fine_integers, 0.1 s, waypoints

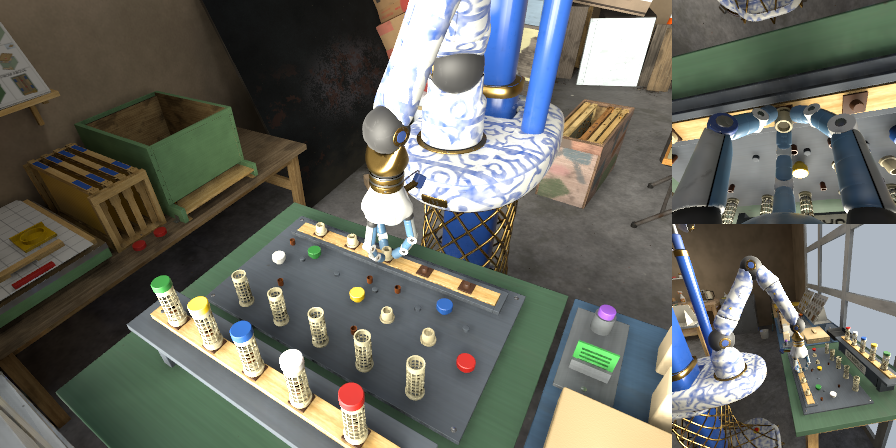R 411 25 29, 0 -2 -100, 67 74 -1, 18, tips 0 -17 146, 14 8 146, -15 9 146. Base. Camera 946 337 566, -62 -50 -60, -57 82 -9
41052,2463,2875,11298,29284,-239,1780,0,-1663,14631,1413,804,14611,-1540,895,14642,0,0,0

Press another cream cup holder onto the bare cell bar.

41060,2478,3907,11257,29364,-35,3392,0,-2498,14629,2199,1233,14615,-2253,1312,14645,22,16,5
